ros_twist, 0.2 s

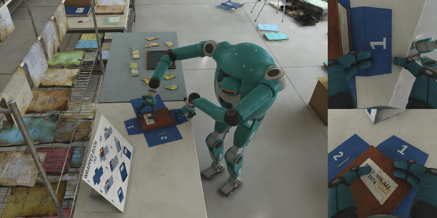R 573 -276 44, 65 40 -64, 46 -88 -9, 46, tips 0 -32 130, 12 31 131, -12 31 130. L 346 -157 5, -1 -38 -93, -91 39 -15, 45, tips 0 31 129, 12 -31 130, -12 -31 131. Base. Camera 1323 889 1277, -47 -60 -64, -79 62 -1

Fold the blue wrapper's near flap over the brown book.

right_twist: {linear: {x: 0.000, y: 0.000, z: 0.000}, angular: {x: 0.00, y: 0.00, z: 0.00}}
right_gripper: {position: 0.046}
right_thumb: {thumb_x: 0.000, thumb_y: 0.000, thumb_z: 0.000}
right_index: {index_x: 0.000, index_y: 0.000, index_z: 0.000}
right_middle: {middle_x: 0.000, middle_y: 0.000, middle_z: 0.000}
left_twist: {linear: {x: 0.023, y: -0.009, z: -0.004}, angular: {x: 0.00, y: 0.00, z: 0.00}}
left_gripper: {position: 0.047}
left_thumb: {thumb_x: 0.000, thumb_y: 0.000, thumb_z: 0.000}
left_index: {index_x: 0.000, index_y: 0.000, index_z: 0.000}
left_middle: {middle_x: 0.000, middle_y: 0.000, middle_z: 0.000}
cmd_vel: {linear: {x: 0.000, y: 0.000}, angular: {z: 0.00}}
